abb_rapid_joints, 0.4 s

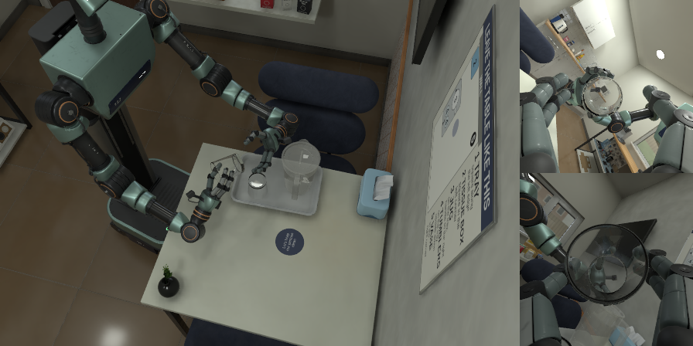R joints 18 4 64 125 -93 -51, 519 -70 291, 5 85 52, 72 -39 58, 67, tips 0 -42 145, 12 41 147, -12 43 146. L joints 41 1 39 106 -100 50, 581 22 296, -12 -95 29, -50 31 81, 95, tips 0 56 145, 12 -55 147, -12 -55 147. Torso joints 742. Base. Camera 1014 -689 1580, -25 44 -86, 88 47 -1
T_ROB_R: MoveAbsJ [17.9,3.7,63.7,124.9,-93.1,-50.7], vmax, fine, tool0;
T_ROB_R: g_MoveTo 67.4;
T_ROB_R: Set_thumb [0.0,-42.3,145.0];
T_ROB_R: Set_index [11.5,41.4,146.7];
T_ROB_R: Set_middle [-11.5,43.0,146.4];
T_ROB_L: MoveAbsJ [40.6,0.7,38.8,105.9,-100.5,49.5], vmax, fine, tool0;
T_ROB_L: g_MoveTo 94.6;
T_ROB_L: Set_thumb [0.0,56.5,145.2];
T_ROB_L: Set_index [11.5,-55.2,146.8];
T_ROB_L: Set_middle [-11.5,-55.3,146.8];
Set_torso [742.0];
Set_base [0.0,0.0,0.0];

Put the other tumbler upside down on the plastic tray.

T_ROB_R: MoveAbsJ [18.4,3.4,62.7,126.8,-93.3,-52.3], vmax, fine, tool0;
T_ROB_R: g_MoveTo 52.9;
T_ROB_R: Set_thumb [0.0,-4.8,134.2];
T_ROB_R: Set_index [11.5,10.4,139.7];
T_ROB_R: Set_middle [-11.5,11.0,139.5];
T_ROB_L: MoveAbsJ [40.7,0.5,37.8,106.6,-100.3,49.6], vmax, fine, tool0;
T_ROB_L: g_MoveTo 95.0;
T_ROB_L: Set_thumb [0.0,56.7,145.2];
T_ROB_L: Set_index [11.5,-55.0,146.7];
T_ROB_L: Set_middle [-11.5,-55.6,146.8];
Set_base [0.0,-0.1,0.0];
